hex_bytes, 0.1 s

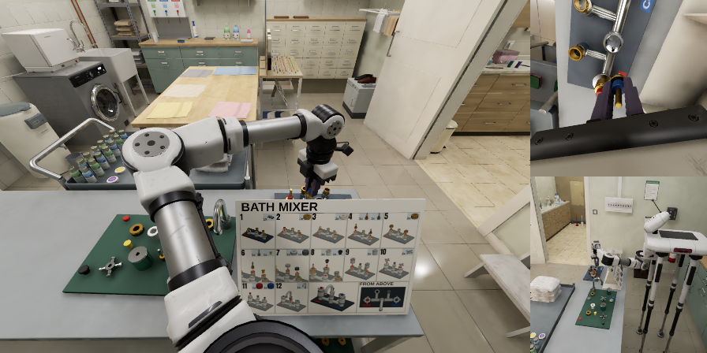R 141 445 443, 0 100 0, 48 0 -88, 17. Base. Camera 1462, 0 66 75, 100 0 0

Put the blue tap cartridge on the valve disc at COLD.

93987E845800800800E91800800800
